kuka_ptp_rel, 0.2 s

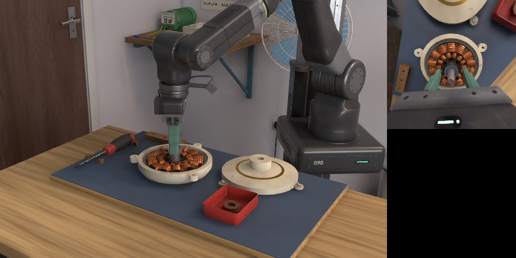R joints 51 45 68 0 67 46, 376 -491 86, -1 0 -100, 99 -12 -1, 52. Torso joints 430. Camera 1434 -517 529, -93 6 -36, 6 100 1

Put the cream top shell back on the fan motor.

PTP_REL {A1 -0.01, A2 -1.77, A3 -1.78, A4 0.00, A5 3.55, A6 0.00}
